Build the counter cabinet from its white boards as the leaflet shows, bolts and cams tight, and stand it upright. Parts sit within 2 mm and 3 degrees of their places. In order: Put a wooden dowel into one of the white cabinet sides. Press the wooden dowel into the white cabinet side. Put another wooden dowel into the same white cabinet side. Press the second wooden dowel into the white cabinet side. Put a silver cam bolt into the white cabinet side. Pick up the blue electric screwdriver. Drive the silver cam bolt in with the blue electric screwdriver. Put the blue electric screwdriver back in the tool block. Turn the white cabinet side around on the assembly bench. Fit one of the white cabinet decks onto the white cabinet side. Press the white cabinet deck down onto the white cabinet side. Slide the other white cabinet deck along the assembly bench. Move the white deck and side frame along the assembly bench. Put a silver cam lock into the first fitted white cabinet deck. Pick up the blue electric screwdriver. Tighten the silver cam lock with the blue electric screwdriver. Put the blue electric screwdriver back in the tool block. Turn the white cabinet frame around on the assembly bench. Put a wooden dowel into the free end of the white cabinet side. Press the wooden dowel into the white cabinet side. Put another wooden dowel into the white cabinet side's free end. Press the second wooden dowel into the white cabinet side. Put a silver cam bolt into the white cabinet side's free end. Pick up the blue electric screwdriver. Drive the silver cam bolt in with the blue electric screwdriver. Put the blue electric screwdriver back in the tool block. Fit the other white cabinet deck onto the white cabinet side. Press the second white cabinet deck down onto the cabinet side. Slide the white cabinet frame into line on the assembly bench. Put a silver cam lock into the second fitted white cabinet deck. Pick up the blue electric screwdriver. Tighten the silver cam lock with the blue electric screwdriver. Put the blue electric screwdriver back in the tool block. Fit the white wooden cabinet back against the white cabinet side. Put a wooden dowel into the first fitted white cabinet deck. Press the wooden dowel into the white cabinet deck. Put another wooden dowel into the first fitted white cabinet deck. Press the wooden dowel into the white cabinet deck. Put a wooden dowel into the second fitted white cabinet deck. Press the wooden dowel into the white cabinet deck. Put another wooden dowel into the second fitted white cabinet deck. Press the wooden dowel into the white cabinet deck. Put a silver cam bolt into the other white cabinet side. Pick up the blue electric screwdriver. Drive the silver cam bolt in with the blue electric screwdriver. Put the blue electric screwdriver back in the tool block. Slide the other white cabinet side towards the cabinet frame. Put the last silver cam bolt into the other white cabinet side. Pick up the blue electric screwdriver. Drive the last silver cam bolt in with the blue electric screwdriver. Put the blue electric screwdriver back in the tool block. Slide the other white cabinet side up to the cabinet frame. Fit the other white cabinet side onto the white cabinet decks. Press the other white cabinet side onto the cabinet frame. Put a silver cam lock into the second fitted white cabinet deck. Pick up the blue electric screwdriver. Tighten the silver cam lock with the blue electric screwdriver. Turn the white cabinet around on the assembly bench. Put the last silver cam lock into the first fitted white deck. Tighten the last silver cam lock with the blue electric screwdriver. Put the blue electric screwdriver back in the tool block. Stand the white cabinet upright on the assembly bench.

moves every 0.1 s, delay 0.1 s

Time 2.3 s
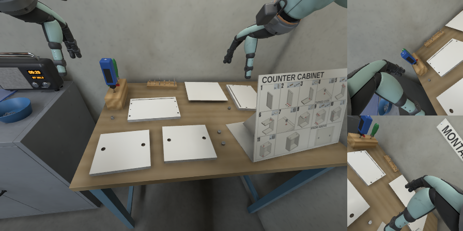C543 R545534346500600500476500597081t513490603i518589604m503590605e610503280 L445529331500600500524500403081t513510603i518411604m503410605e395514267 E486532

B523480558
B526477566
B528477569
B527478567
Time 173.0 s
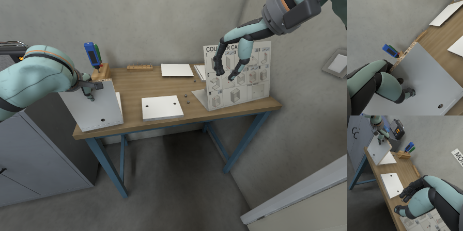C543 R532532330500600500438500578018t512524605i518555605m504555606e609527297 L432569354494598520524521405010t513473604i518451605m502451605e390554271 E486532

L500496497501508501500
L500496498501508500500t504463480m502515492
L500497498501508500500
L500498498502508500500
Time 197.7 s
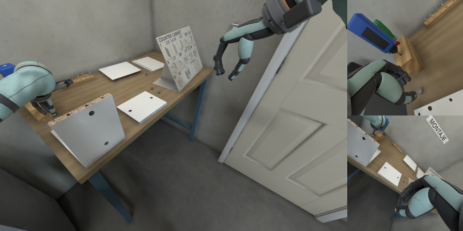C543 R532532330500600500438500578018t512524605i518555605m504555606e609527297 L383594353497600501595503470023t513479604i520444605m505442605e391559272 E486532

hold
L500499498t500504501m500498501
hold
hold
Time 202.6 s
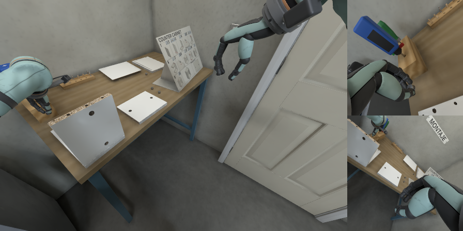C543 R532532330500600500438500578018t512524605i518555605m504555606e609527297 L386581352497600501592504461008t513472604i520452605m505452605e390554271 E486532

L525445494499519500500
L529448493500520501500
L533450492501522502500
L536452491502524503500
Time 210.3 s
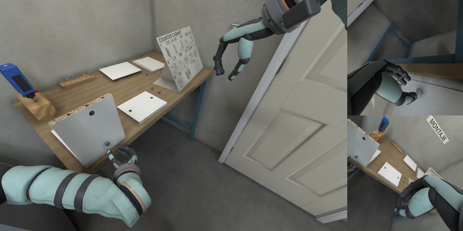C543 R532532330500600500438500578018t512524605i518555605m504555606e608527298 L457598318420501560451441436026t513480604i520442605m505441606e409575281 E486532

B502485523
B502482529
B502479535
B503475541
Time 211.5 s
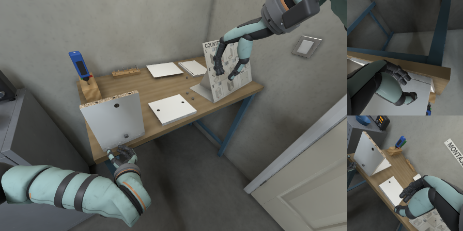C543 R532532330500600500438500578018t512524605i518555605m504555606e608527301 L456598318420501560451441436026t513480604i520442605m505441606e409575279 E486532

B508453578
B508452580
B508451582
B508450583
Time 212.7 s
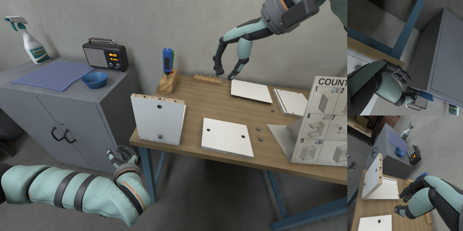C543 R532532330500600500438500578018t512524605i518555605m504555606e608527302 L456598318420501560451441436026t513480604i520442605m505441606e409575279 E486532

B507455575
B507457572
B506459568
B506461565
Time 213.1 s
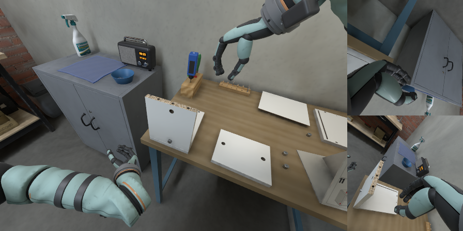C543 R532532330500600500438500578018t512524605i518555605m504555606e607527301 L456598318420501560451441436026t513480604i520442605m505441606e409575279 E486532

B505463561
B505466557
B504469552
B504472547
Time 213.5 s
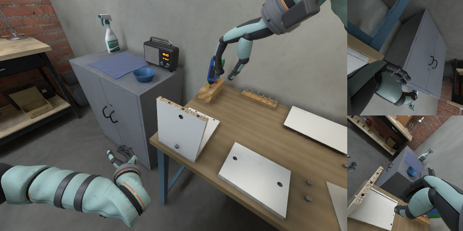C543 R532532330500600500438500578018t512524605i518555605m504555606e607527300 L456598318420501560451441436026t513480604i520442605m505441606e409575280 E486532

B503475541
B503478536
B502482530
B502485524
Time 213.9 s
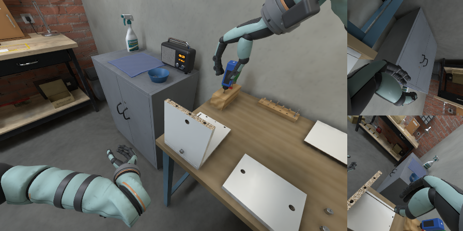C543 R532532330500600500438500578018t512524605i518555605m504555606e608527299 L456598318420501560451441436026t513480604i520442605m505441606e409575280 E486532

B501489519
B501493513
B500496506
hold
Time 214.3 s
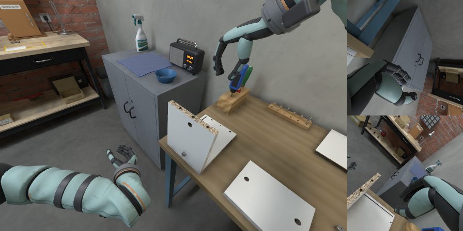C543 R532532330500600500438500578018t512524605i518555605m504555606e608527297 L456598318420501560451441436026t513480604i520442605m505441606e409575281 E486532

hold
hold
hold
R500498500500501500500
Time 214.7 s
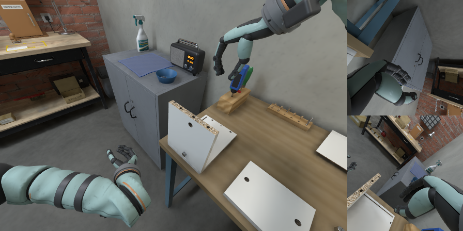C543 R532532330500600500438500578018t512524605i518555605m504555606e608527297 L456598318420501560451441436026t513480604i520442605m505441606e409575281 E486532

R503496504500506500500t500494500i500505500m500506500
R508493510500513500500t500489500i500511500m500511500
R516494523500520500500t500484500i500516500m500516500
R524498535500524500500t500482500i500518500m500518500
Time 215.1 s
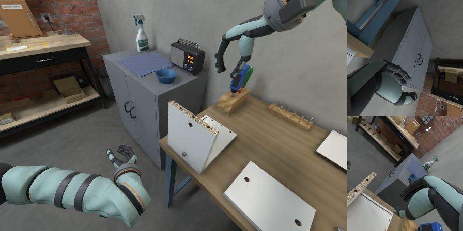C543 R535531334500600500449500586031t512518605i518561605m504562606e608525297 L456598318420501560451441436026t513480604i520442605m505441606e409575281 E486532

R529502541501525500500t500485500i500515500m500514500
R531505543501525499500
R531506544501525499500
R530507544501524500500
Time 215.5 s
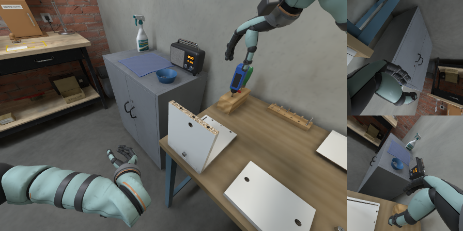C543 R548532352500600500484500599064t512501605i518578606m504577606e607526297 L456598318420501560451441436026t513480604i520442605m505441606e409575281 E486532

R530508544501524500500
R530509544501524499500
R530510543501524499500
R530512543501524499500
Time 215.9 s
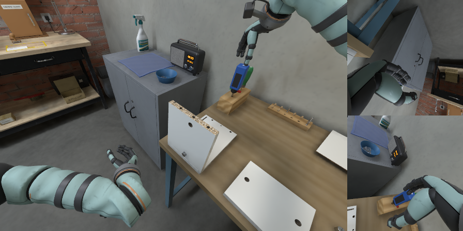C543 R562537372499600499520501598066t512500605i518579606m504578606e602528303 L456598318420501560451441436026t513480604i520442605m505441606e409575281 E486532

R529514542501525499500
R526516539501526499500
R519516528501522499500
R510514515501516499500
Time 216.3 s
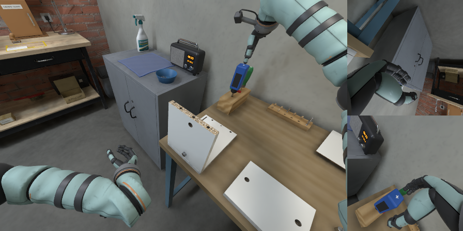C543 R574544390499600499555501584066t512500605i518579606m504578606e592530310 L456598318420501560451441436026t513480604i520442605m505441606e409575281 E486532

R504508505502509499500
hold
hold
R499498498500500500500
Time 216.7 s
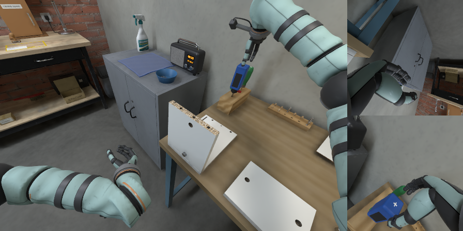C543 R576547393500600500564500577066t512500605i518579606m504578606e591531311 L456598318420501560451441436026t513480604i520442605m505441606e409575281 E486532

hold
hold
hold
hold
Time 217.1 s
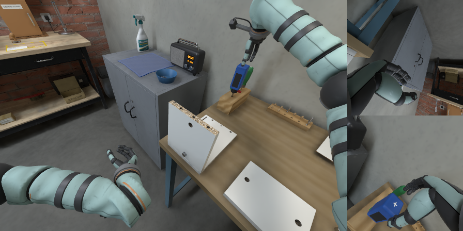C543 R576547393500600500564500577066t512500605i518579606m504578606e591530311 L456598318420501560451441436026t513480604i520442605m505441606e409575281 E486532

R498497498
hold
hold
hold
R498502498
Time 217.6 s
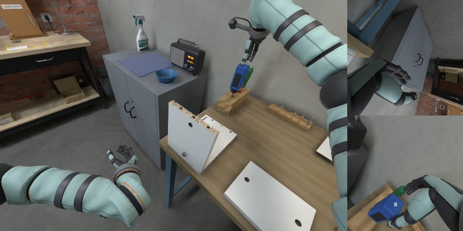C543 R576547393500600500564500577066t512500605i518579606m504578606e591530311 L456598318420501560451441436026t513480604i520442605m505441606e409575281 E486532

R498507498500501500500
R498513499
R498517499
R499519498
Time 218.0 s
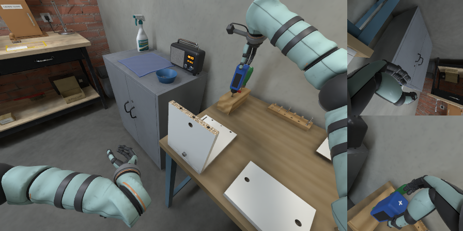C543 R575553393500600500565500576066t512500605i518579606m504578606e592533311 L456598318420501560451441436026t513480604i520442605m505441606e409575281 E486532

R499519498
R499519498
R499519498
R500515498
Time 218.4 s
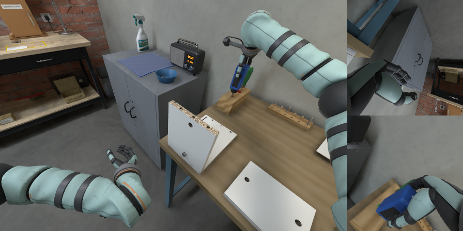C543 R575562393500600500565500576066t512500605i518579606m504578606e595537310 L456598318420501560451441436026t513480604i520442605m505441606e409575281 E486532

R499510498
R499505498
hold
hold
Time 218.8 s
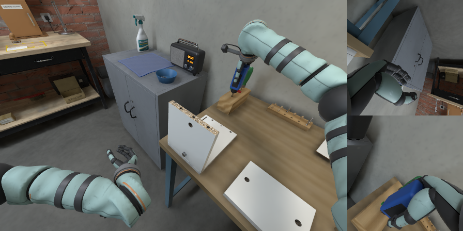C543 R575565393500600500565500576066t512500605i518579606m504578606e596539310 L456598318420501560451441436026t513480604i520442605m505441606e409575281 E486532

hold
Rt501499500
hold
Rt500499500i500496500m500496500
hold
Ri500496500
Ri500496500m500495500
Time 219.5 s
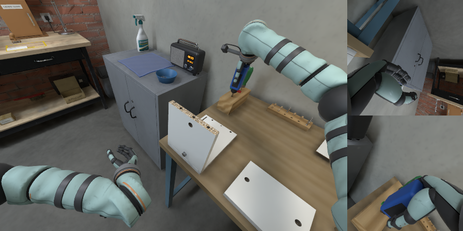C543 R575566393500600500564500576063t513499605i518575606m504575606e595539310 L456598318420501560451441436026t513480604i520442605m505441606e409575281 E486532

Ri500496500m500495499
Ri500496500m500495499
Ri500496500m500495500
Ri500496500m500495500
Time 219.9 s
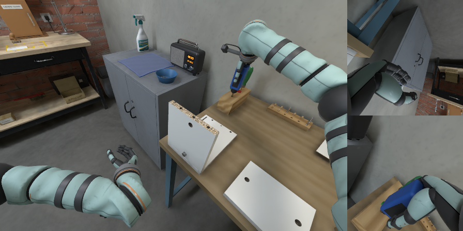C543 R575566393500600500564500576058t513499605i518571606m504569605e595539310 L456598318420501560451441436026t513480604i520442605m505441606e409575281 E486532

Ri500495500m500495500
Ri500495500m500495500
Ri500495500m499500500
Ri500495500
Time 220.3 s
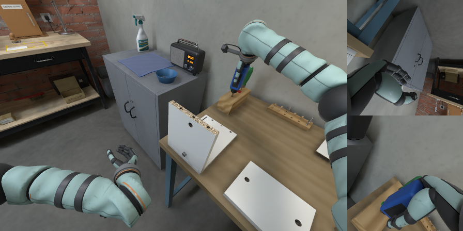C543 R575565393500600500564500576054t513499605i518565606m503566606e595539310 L456598318420501560451441436026t513480604i520442605m505441606e409575281 E486532

Rt500507500i500496499m500497499
Rt501516501i500492499m500494499
Rt501522500i499487497m500492498
Rt501517500i499487497m500492498
Rt500514498i499481496m500487497
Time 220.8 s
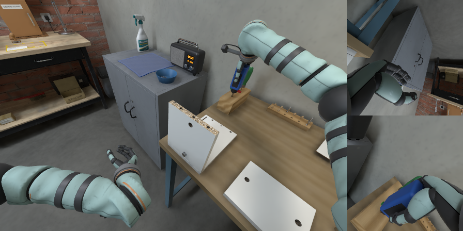C543 R576565393500600500565500576039t513513605i517564605m503565605e595539310 L456598318420501560451441436026t513480604i520442605m505441606e409575281 E486532

Ri500480496m501486497
hold
hold
hold
R498491497
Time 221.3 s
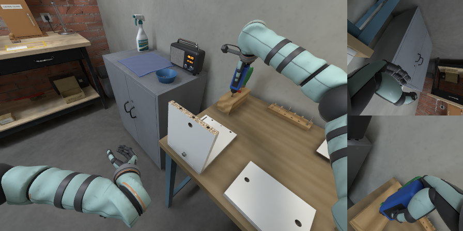C543 R576565393501600501565499576037t514513605i518563606m504563606e595539310 L456598318420501560451441436026t513480604i520442605m505441606e409575280 E486532

R498483497
R498473498
R498467497
R497464497
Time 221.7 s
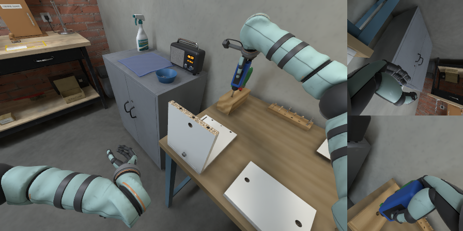C543 R576558393501600500564499576037t513512605i518561606m504562606e593535310 L456598318420501560451441436026t513480604i520442605m505441606e409575280 E486532

R498464495
R501464484
R505466471
R510470458t499514498i499485496m500491497
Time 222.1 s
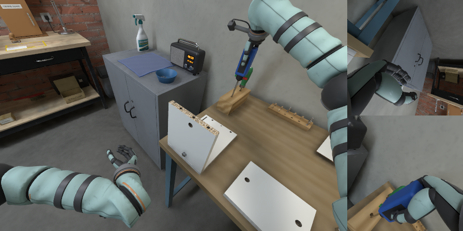C543 R576544389500600500564500577037t513511605i518560606m504560606e595529308 L456598318420501560451441436026t513480604i520442605m505441606e409575280 E486532

R512476451
R511487456
R507496468
R503500483
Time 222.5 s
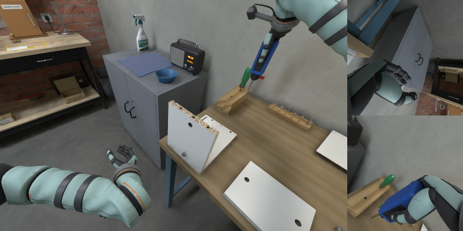C543 R581538371500600501564499577037t512511604i517560606m503560606e607525298 L456598318420501560451441436026t513480604i520442605m505441606e409575281 E486532

R500499494
hold
hold
hold
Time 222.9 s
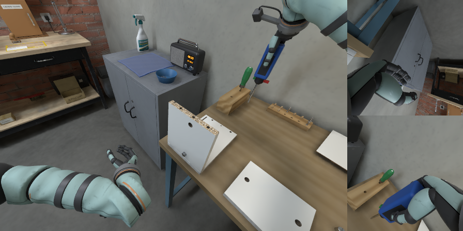C543 R581538369500600500564500576037t512511604i517560606m503560606e608525296 L456598318420501560451441436026t513480604i520442605m505441606e409575280 E486532

B500502497
B499505492
B498509485
B497513479
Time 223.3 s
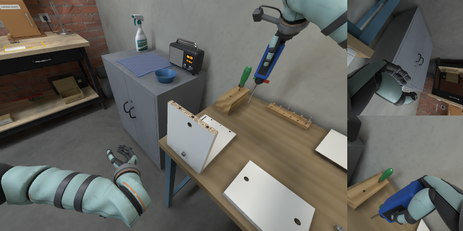C543 R581538369500600500565500576037t512511604i517560606m503560606e608525295 L456598318420501560451441436026t513480604i520442605m505441606e408575281 E486532

B496517473
B496520468
B496524462
B495527457
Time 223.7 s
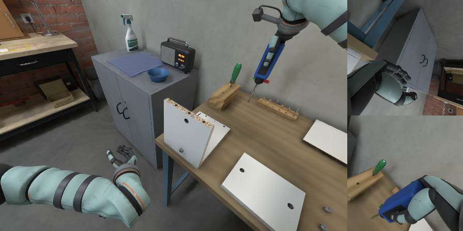C543 R581538369500600500564500576037t512511604i517560606m503560606e608525294 L456598318420501560451441436026t513480604i520442605m505441606e408575281 E486532

B494530451
B494533447
R499496497 B494536442
B494539437
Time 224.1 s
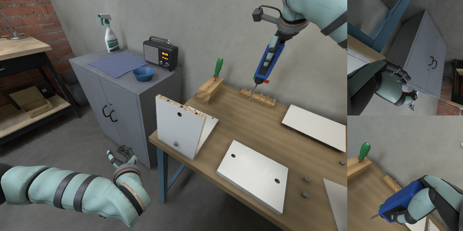C543 R581538369500600500564500576037t512511604i517560606m503560606e608525293 L456598318420501560451441436026t513480604i520442605m505441606e408575282 E486532

B493542433
B493544430
B493546427
B493547424
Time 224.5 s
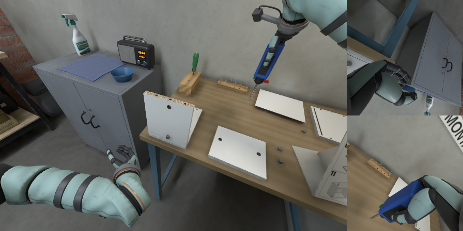C543 R581538369500600500564500576037t512511604i517560606m503560606e608525292 L456598318420501560451441436026t513480604i520442605m505441606e408575282 E486532

B492549421
B492551419
B493552418
B493552417
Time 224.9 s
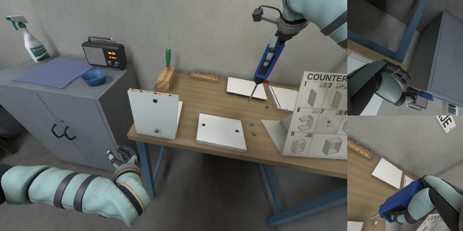C543 R581538369500600500565500576037t512511604i517560606m503560606e607525292 L456598318420501560451441436026t513480604i520442605m505441606e408575283 E486532

B492552416
B492553415
B492553415
B492552416
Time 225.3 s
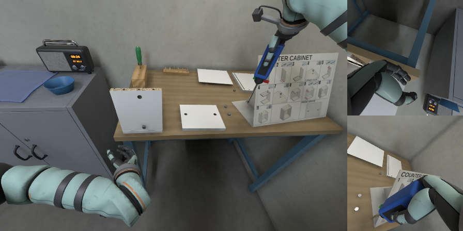C543 R581538369500600500565500576037t512511604i517560606m503560606e608525292 L456598318420501560451441436026t513480604i520442605m505441606e408575283 E486532

B493552418
B493551419
B493549421
B492548423
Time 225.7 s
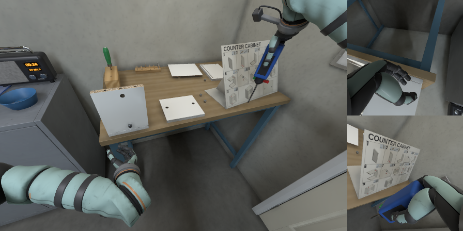C543 R581538369500600500564500576037t512511604i517560606m503560606e608525293 L456598318420501560451441436026t513480604i520442605m505441606e409575283 E486532

B493547426
B493544429
B493542432
B493540436
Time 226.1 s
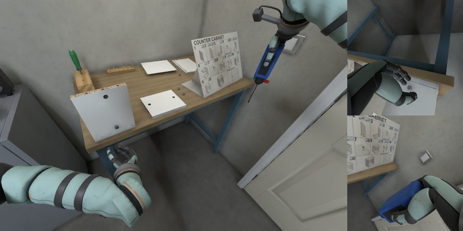C543 R581538369500600500564500576037t512511604i517560606m503560606e608525293 L456598318420501560451441436026t513480604i520442605m505441606e409575282 E486532

B494537441
B494534445
B495531450
B495528455
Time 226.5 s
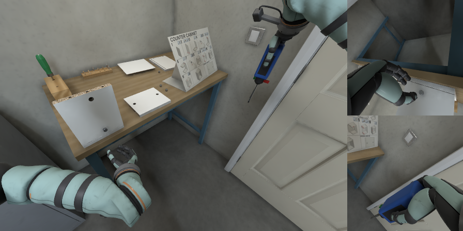C543 R581538369500600500564500576037t512511604i517560606m503560606e608525294 L456598318420501560451441436026t513480604i520442605m505441606e409575282 E486532

B495525460
B496521466
B497517472
B497514478
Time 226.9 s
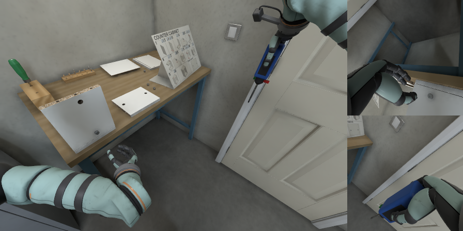C543 R581538369500600500564500576037t512511604i517560606m503560606e608525295 L456598318420501560451441436026t513480604i520442605m505441606e409575282 E486532

B498510484
B499506490
B499503495
hold
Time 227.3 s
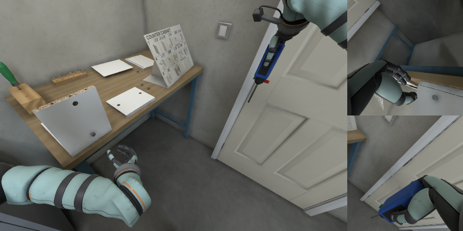C543 R581538369500600500564500576037t512511604i517560606m503560606e608525296 L456598318420501560451441436026t513480604i520442605m505441606e409575281 E486532

Rt501514498m500490496
hold
hold
R496500497504496499500 L499492498500501498500t500498500i500502500m500503499
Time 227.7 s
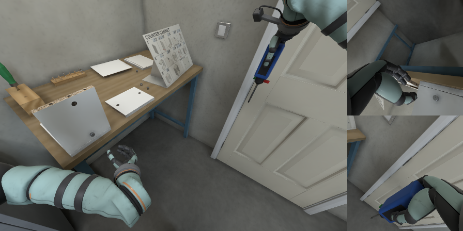C543 R581538369500600500565500576037t513511604i517560606m503560606e608525296 L456598318420501560451441436026t513480604i520442605m505441606e409575281 E486532

R492505496509492498500 L498485498499502495500t500499500i500501500m500502499
R487515495512489497500 L497477499498504492500t500495499i500503499m500503499
R480526494514486496500 L496470501498505491500t500497500i500503500m501502500
R474533492516485496500 L494466503497505490500i500502500m500501500
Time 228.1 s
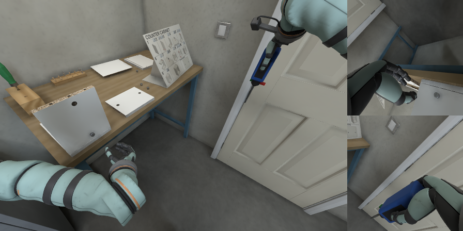C543 R577544368503599514554487583037t513510604i517560606m503560606e614529291 L456591319424509564443444439022t513478604i520444605m505444605e404564281 E486532

R470536490516485497500 L492465505496504489500t500501501
R469535488515485498500 L491464506496504489500t500499500m500501500
R468534487514485498500 L490464507496504489500t500496499i500502499m500503499e476470484
R469531486513486498500 L488462509496504488500t500498500i500501500m501500500
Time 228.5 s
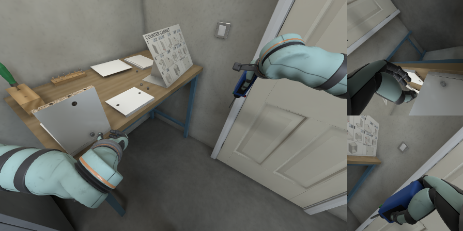C543 R565560365502593538533464587037t513510604i517560606m503560606e619534286 L453577322431525568431451447019t513477604i520445605m505445605e394550276 E486532

R469529485512487499500 L486461511495504488500t500495499i500502500m500501500
R470527485512487499500 L484460512493504487500
R470526485513487498500 L482458514492503486500t500502500i500499500m500500501
R469524484513487499500 L479458517491502485500t500503501
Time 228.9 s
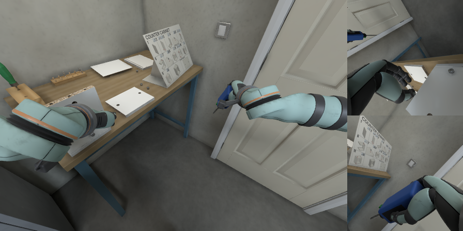C543 R551573360496584554514447583037t513510604i517560606m503560605e619542289 L447561327441543568419461455013t513472603i520447605m505446605e385540266 E486532

R469522483512487499500 L476461519490501485500
R469521482512488499500e492529511 L474466520490500485500
R469520481513488499500 L474471520489499484500
R468518480513487499500 L473479521488497485500
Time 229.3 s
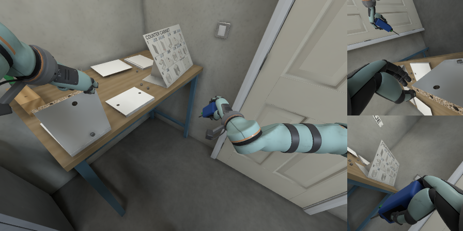C543 R537584354486572567498432573037t513510604i517559606m503560605e616556293 L437546336455566560411474461018t513476605i520445605m506446606e382536262 E486532

R468516479513487499500 L472487521488495486500
R467515478514487499500e486531508 L472496521488493486500
R465515477515486499500e484529508 L471506520487491485500
R463514476515485499500e482528507 L470517520487488486500
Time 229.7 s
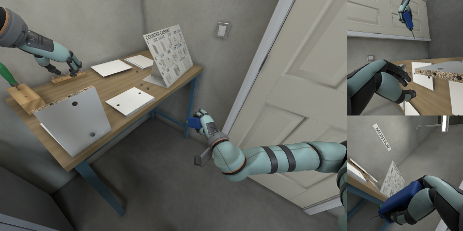C543 R523592345473558577484418556037t513510604i517559606m503560605e610570296 L426543345468585541410487458018t513476605i520445605m506446606e385535265 E486532

R462513474515485499500e480526508 L472526518488487487500
R459512471517484499500e476524510 L474534515489487488500
R457510469518483499500t500516499i501487496m500492497e473521511 L477538513491486489500
R455507468519482499500e470517512 L480541510492486491500
